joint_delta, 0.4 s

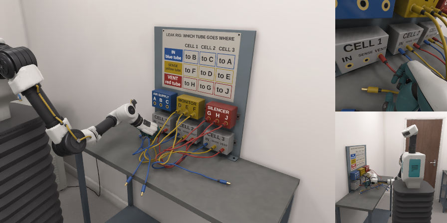R joints 4 24 91 -6 -63 83, 490 -444 43, 38 15 -91, 37 -93 0, 11, tips 17 29 107, 17 65 108, 6 44 75, -10 41 66, -21 39 59. Torso joints 443. Base. Camera -557 -994 636, 86 37 -36, 40 -91 1

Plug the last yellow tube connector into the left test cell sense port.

R504499496500500499499t500500500i500500500m500500500r500500499l500500500 B500500500
